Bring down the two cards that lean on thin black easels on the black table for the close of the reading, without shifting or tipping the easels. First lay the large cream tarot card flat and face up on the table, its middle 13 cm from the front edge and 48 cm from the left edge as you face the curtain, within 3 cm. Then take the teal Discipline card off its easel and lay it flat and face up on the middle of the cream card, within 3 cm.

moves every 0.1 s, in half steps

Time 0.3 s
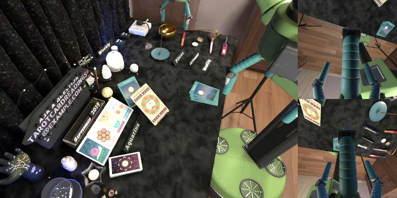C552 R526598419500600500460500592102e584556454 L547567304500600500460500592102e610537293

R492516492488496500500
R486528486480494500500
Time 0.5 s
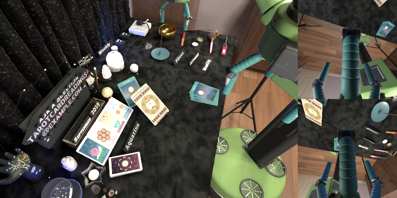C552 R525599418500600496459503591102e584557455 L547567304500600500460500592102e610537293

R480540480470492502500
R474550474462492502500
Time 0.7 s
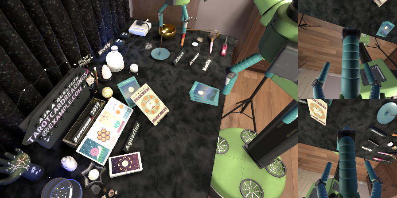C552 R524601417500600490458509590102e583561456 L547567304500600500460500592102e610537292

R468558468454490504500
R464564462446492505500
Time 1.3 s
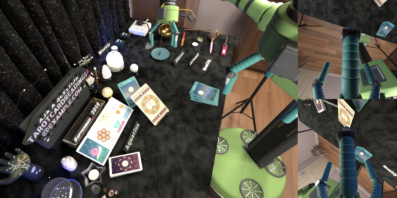C552 R514619407496581441450550571102e581585463 L547567304500600500460500592102e611537292

R458568462434510513500e512642506
R458566470436516513500e520642498
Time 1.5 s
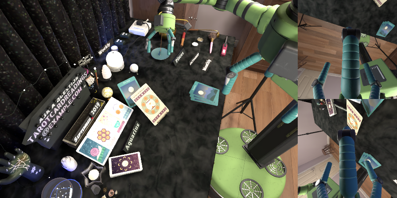C552 R511625403491568427450561562102e581597464 L547567304500600500460500592102e610537293

R458564478438520513500e528636490
R462564482442524513500e532630482
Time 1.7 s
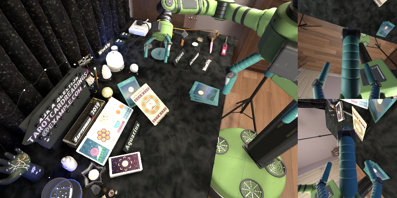C552 R507630401484553417451569553102e583609464 L547567304500600500460500592102e610537293

R466564490448526511500e536620476
R470562494454528510500e538608472
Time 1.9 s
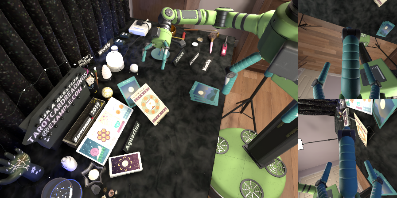C552 R504635401476539411452575546102e586619462 L547567304500600500460500592102e610537292

R474560500462528508500
R480554502468526504500
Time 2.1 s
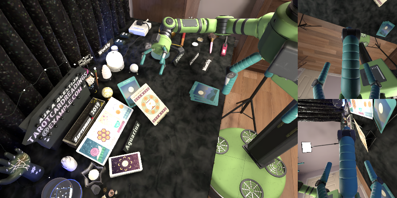C552 R502640400468528409454579541102e589627460 L547567304500600500460500592102e611537292

R484546504474524504500
R490538504480520502500
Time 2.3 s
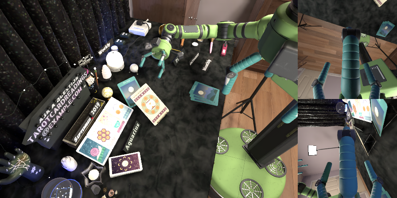C552 R501644401462521410456582538102e592634457 L547567304500600500460500592102e611537292

R494528502486514502500
R496516502
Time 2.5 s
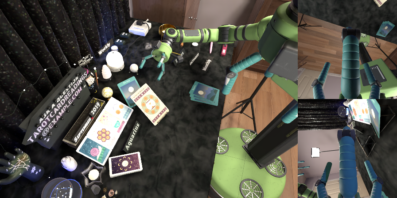C552 R501647401459518411457583536102e594637455 L547567304500600500460500592102e611537292

hold
hold
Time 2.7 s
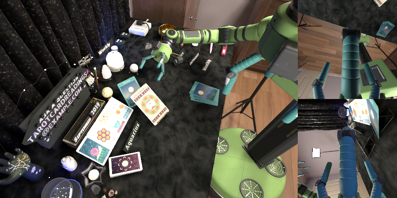C552 R500647401458517411457583536102e594638455 L547567304500600500460500592102e611537292

hold
R500508498500500500460
R498518496500500498460
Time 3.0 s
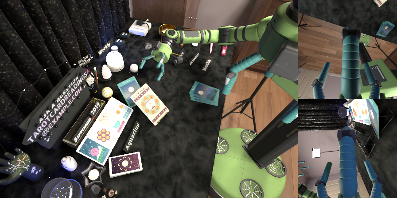C552 R500647401458517411457583536102e594638454 L547567304500600500460500592102e611537292

R496530492500500498460
R494540490500502498460
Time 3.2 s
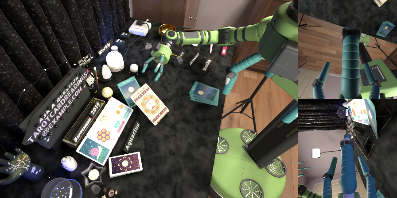C552 R500649401458517411458583536060e594639454 L547567304500600500460500592102e611537292

R494542486500502500479e494514488
R492542484
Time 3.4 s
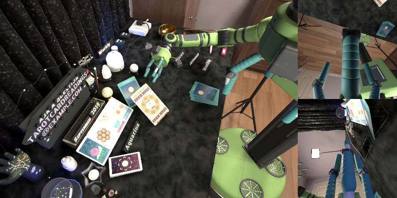C552 R500652400458517411458584536040e594641452 L547567304500600500460500592102e611537292

R488532476
R484522468
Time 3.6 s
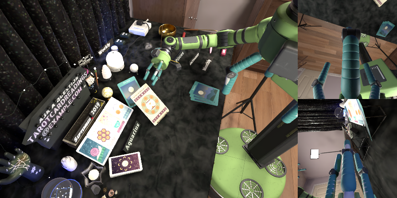C552 R499656398457517411458583536039e593642451 L547567304500600500460500592102e611537292

R482512464
R482510462
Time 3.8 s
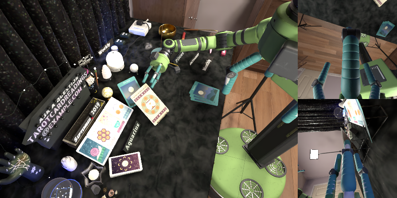C552 R498657396457517411458583536039e591643449 L547567304500600500460500592102e610537293

R484506468
R488504474
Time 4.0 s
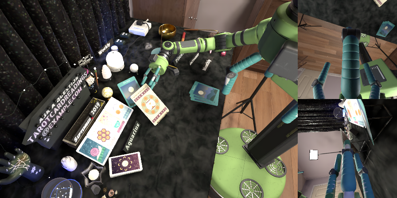C552 R496658392457517411458583536039e590644448 L547567304500600500460500592102e611537293

hold
hold
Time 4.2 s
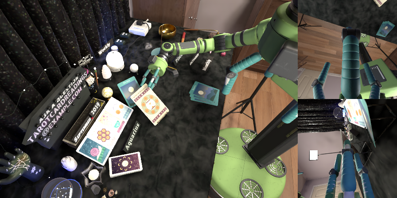C552 R495658390457517411458583536039e589644447 L547567304500600500460500592102e611537293

hold
R500500500500500500460
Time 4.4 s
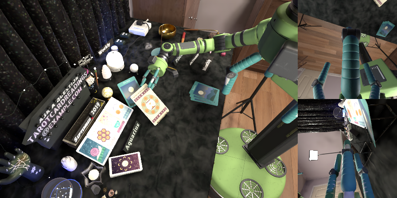C552 R495658390457517411458583536039e589644447 L547567304500600500460500592102e610537293

hold
hold
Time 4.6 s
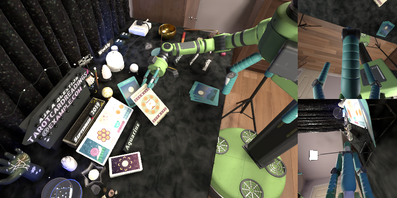C552 R495658390457517411458583536031e589644447 L547567304500600500460500592102e610537293

hold
hold
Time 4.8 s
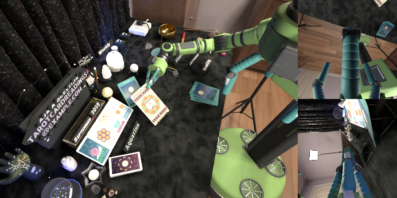C552 R495658390457517411458583536004e589644447 L547567304500600500460500592102e610537293

hold
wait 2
R498494502
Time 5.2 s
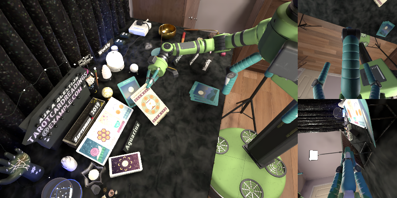C552 R495658390457517411458583536004e589644447 L547567304500600500460500592102e610537292

R496486504
R492468506500500498500
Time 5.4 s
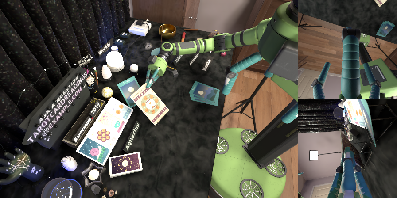C552 R495658390457517411458583536004e589644447 L547567304500600500460500592102e610537292

R492452504500500496500
R496438496500502490500
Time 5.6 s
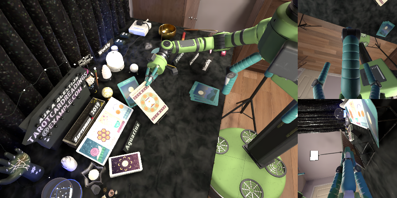C552 R494654391457518411459584536004e588642448 L547567304500600500460500592102e610537292

R504432480500506482500
R518444454500508474500e500446542
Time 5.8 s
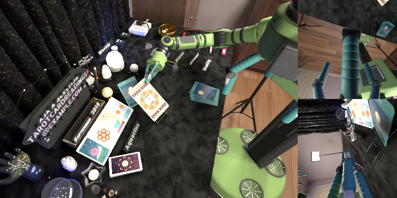C552 R494649390457520412463585537004e587639451 L547567304500600500460500592102e610537292

R531460428500510466500
R539480406500512460500
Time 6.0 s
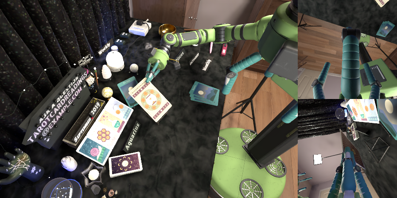C552 R496645385457524413472588538004e587634455 L547567304500600500460500592102e611537292

R543490394500514458500
R545498390500514458500
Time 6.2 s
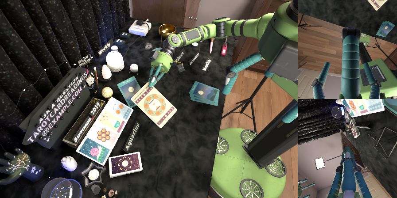C552 R499644376456530415485591539004e585627458 L547567304500600500460500592102e611537292

R545504390500512460500
R543516390496512464500
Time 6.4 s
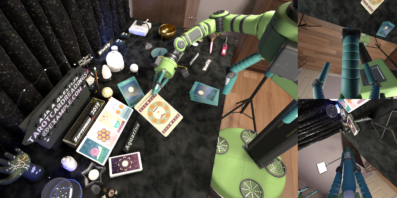C552 R503644366457535417497592540004e581621459 L547567304500600500460500592102e611537292

R539528388494510468500
R535540382490510472500
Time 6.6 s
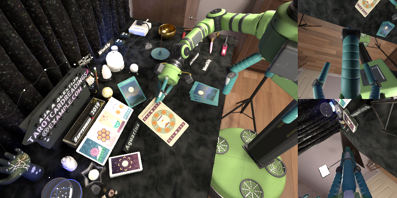C552 R506646357458538418507592539004e577620456 L547567304500600500460500592102e611537292

R531548380488510476500
R529552380488510478500
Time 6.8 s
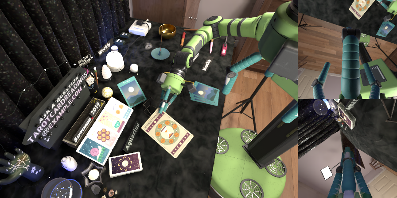C552 R509650347459539417515592536004e575627451 L547567304500600500460500592102e611537292

R529554386488510480500
R527558398490508484500
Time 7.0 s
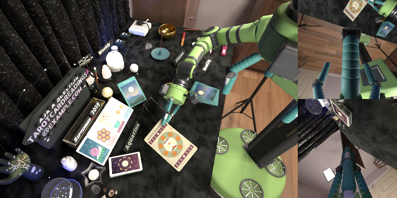C552 R511654338459538417522592532004e574637443 L547567304500600500460500592102e611537292

R525560412490506490500
R519552436492504494500
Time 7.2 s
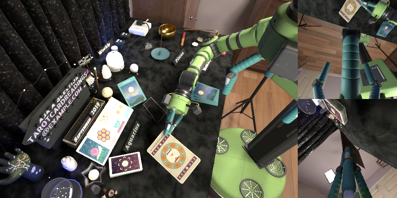C552 R514659330459537417526592529004e575644436 L547567304500600500460500592102e611537292

R514538456
R508522478
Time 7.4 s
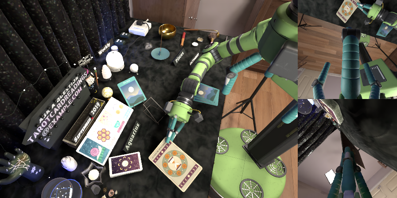C552 R515662326458536417527593527004e576648431 L547567304500600500460500592102e611537292

R504512490
hold
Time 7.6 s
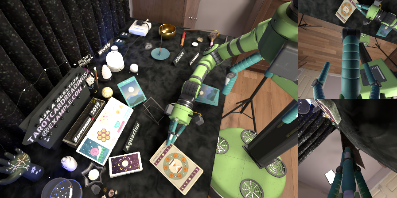C552 R515664324458536417527593526004e577649430 L547567304500600500460500592102e611537292

hold
hold
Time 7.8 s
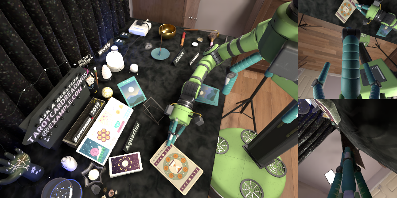C552 R515664324458536417527593527004e577649430 L547567304500600500460500592102e611537292

R500510500
R500520500
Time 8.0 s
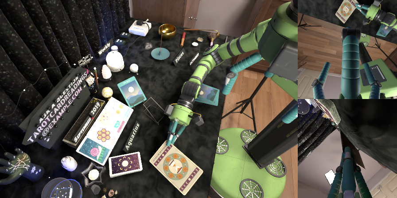C552 R515665324458536417527593527004e577649430 L547567304500600500460500592102e611537292

R502534502498502500500
R500538502
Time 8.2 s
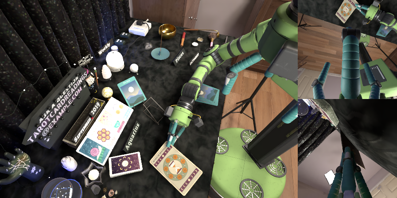C552 R515667324458536417527593526004e578650430 L547567304500600500460500592102e611537292

R500536502
R500530500
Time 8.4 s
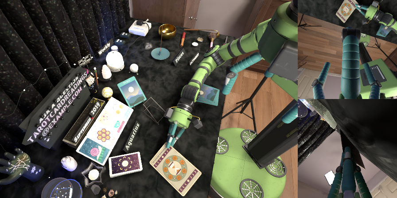C552 R515671324458535417527593526004e579651430 L547567304500600500460500592102e611537292

R500524500
R500518500500500498522
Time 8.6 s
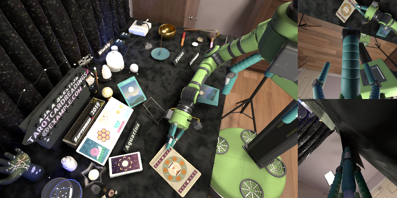C552 R515673324458535417527593525005e579651430 L547567304500600500460500592102e611537292

R500512500
hold
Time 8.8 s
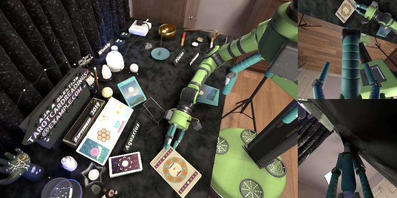C552 R515674324458536417528593525027e579651430 L547567304500600500460500592102e611537292

hold
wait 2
R504500502
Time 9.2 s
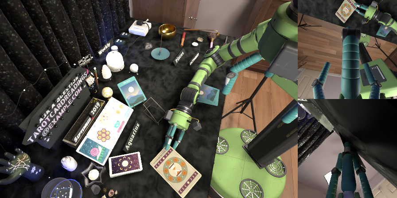C552 R515674324458536417528593526028e579651429 L547567304500600500460500592102e611537292

R508500508
R516500514
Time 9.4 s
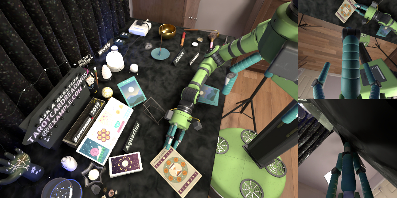C552 R516674325458536417528593526028e579651430 L547567304500600500460500592102e611537292

R522498522
R526496526
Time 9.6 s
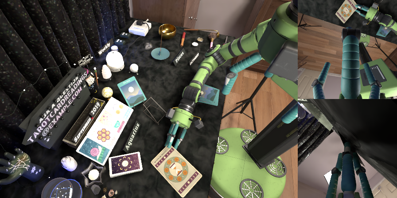C552 R518674326458536417528593526028e581651432 L547567304500600500460500592102e611537292

R526492530
R520474536
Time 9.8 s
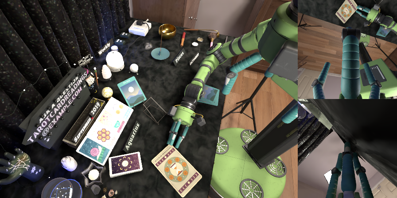C552 R520673329458536417528593526028e583651434 L547567304500600500460500592102e611537292

R512452546500500502500
R499432560502500504500
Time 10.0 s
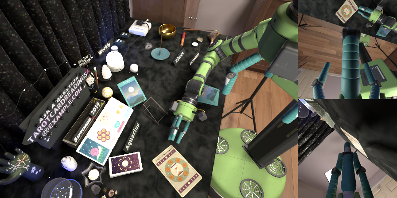C552 R521669333457536417527593526028e584649438 L547567304500600500460500592102e611537292

R489424574504500506505
R475430590506502514500
